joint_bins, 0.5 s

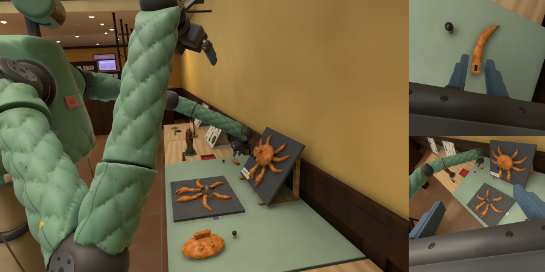R joints 41 43 1 133 -83 86 20, 586 -230 1520, 36 82 -45, 79 -52 -32, 110. L joints 72 43 -99 61 58 -88 -48, 885 590 936, -15 58 -80, 97 25 0, 27. Torso joints 911. Camera 527 -973 1469, 9 97 -24, 99 -11 -6

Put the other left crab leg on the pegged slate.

128 128 128 128 128 128 128 255 124 128 129 121 127 134 123 63 128
